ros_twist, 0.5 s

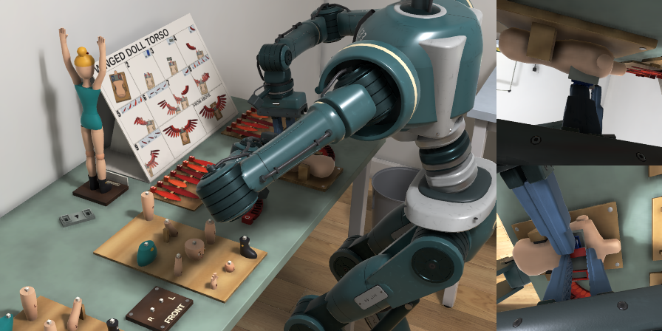R 307 -3 75, -18 2 -98, 98 -1 -18, 19. L 297 27 76, -1 -94 -33, 100 -1 0, 0. Base. Camera -338 1396 909, 41 -76 -50, -88 -47 1

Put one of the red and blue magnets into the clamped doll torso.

right_twist: {linear: {x: -0.003, y: -0.033, z: 0.009}, angular: {x: 0.00, y: -0.02, z: 0.00}}
right_gripper: {position: 0.017}
left_twist: {linear: {x: 0.000, y: 0.000, z: 0.000}, angular: {x: 0.00, y: 0.00, z: 0.00}}
left_gripper: {position: 0.001}
cmd_vel: {linear: {x: 0.000, y: 0.000}, angular: {z: 0.000}}
